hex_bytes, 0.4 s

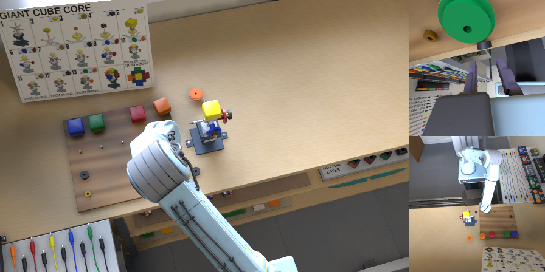R -59 1284 383, -9 87 -48, 99 12 3, 32. Base. Camera 1336, 6 92 40, 100 -6 0

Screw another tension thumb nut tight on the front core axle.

8558168E880B7F87DC8D9800800800
